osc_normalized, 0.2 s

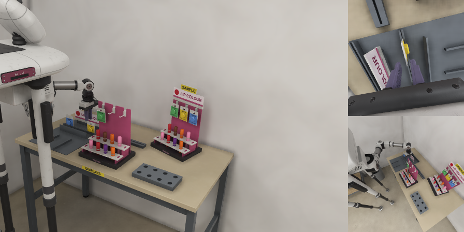R 737 144 107, 0 0 -100, -100 0 0, 22. Base. Camera -721 -1113 948, 84 38 -39, 44 -89 8

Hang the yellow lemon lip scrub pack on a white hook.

[0.003, 0.004, -0.109, 0.000, 0.014, -0.014, 0.60, 0.000, 0.000, 0.000]
